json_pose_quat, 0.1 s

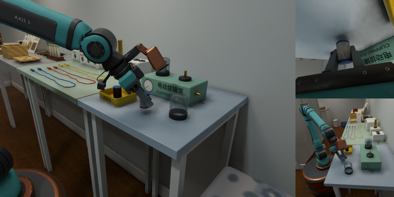R 423 -470 41, 43 -45 -78, 72 69 0, 31. Camera -52 -805 275, 76 54 -36, 58 -81 1
{"arm": {"position": [0.423, -0.470, 0.041], "rotation": [0.303, 0.372, 0.868, -0.129], "gripper": 0.031}}

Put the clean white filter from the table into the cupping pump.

{"arm": {"position": [0.438, -0.473, 0.099], "rotation": [0.306, 0.343, 0.880, -0.118], "gripper": 0.027}}
